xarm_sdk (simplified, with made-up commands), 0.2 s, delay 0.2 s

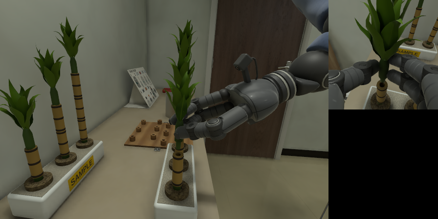R 805 259 214, 89 21 -41, 23 -97 0, 10, tips 0 -17 176, 15 15 178, -15 17 178. Base. Camera 796 566 344, 15 -94 -29, -99 -16 1
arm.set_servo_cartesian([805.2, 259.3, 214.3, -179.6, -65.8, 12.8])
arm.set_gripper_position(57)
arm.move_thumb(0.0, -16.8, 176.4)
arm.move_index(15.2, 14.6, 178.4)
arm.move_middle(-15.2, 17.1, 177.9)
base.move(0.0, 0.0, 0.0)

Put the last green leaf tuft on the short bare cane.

arm.set_servo_cartesian([804.8, 259.4, 199.0, -179.2, -66.1, 12.4])
arm.set_gripper_position(0)
arm.move_thumb(0.0, -8.4, 172.9)
arm.move_index(15.2, 6.8, 175.6)
arm.move_middle(-15.2, 11.2, 175.9)
